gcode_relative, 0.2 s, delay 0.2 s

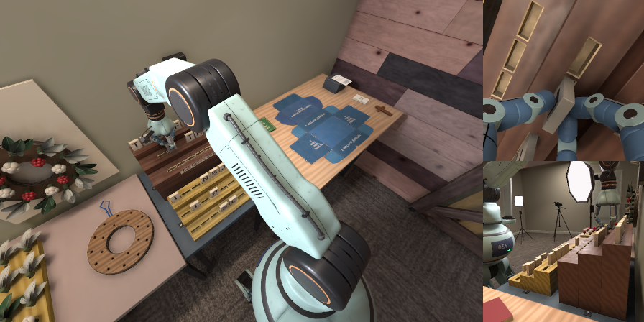R 620 69 207, 1 0 -100, 100 0 1, 11, tips 0 -17 146, 8 9 143, -7 9 143. Base. Camera 29 164 790, 46 -37 -80, -63 -78 0

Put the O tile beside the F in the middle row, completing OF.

G91 G1 X0.0 Y0.0 Z1.0 A0.0 B0.0 C0.0 S23.5
M100 (thumb) 0.0 -3.8 1.1
M100 (index) 7.4 1.8 1.9
M100 (middle) -8.6 1.7 1.9
